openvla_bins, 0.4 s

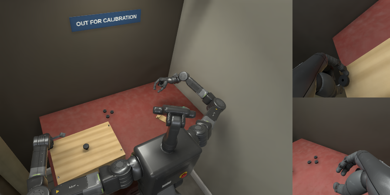R 82 -60 1416, -57 79 21, -68 -60 41, 22, tips 15 28 125, 24 66 125, 6 66 126, -10 41 66, -21 39 60. L -587 297 1153, -9 71 69, 52 63 -58, 3, tips 1 -34 124, 30 -60 126, 6 -44 69, -10 -42 61, -22 -41 56. Base. Camera 2026, 9 -71 -69

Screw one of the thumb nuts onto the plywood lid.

128 128 128 128 128 128 59 128 128 128 128 128 128 128 128 128 128 128 128 128 128 128 128 128 128 128 128 128 42 136 136 128 120 121 128 128 128 128 128 128 128 128 128 128 128 128 128
